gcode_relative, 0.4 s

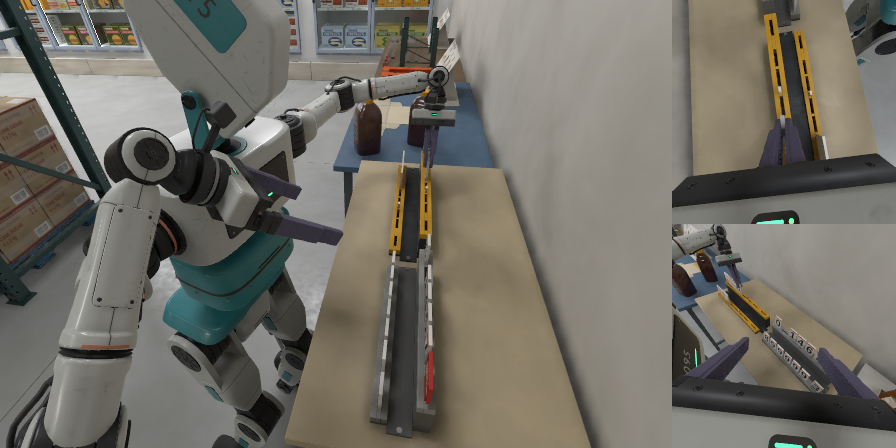R 310 -67 385, 40 68 -61, 85 -53 -2, 128. L 337 588 146, 11 -37 -92, -96 -29 0, 6. Base. Camera 575 -462 734, -38 68 -62, 89 46 -3

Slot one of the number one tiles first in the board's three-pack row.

T2 G91 G1 X-0.1 Y-0.2 Z-9.8 A0.0 B0.0 C0.0 S0.0
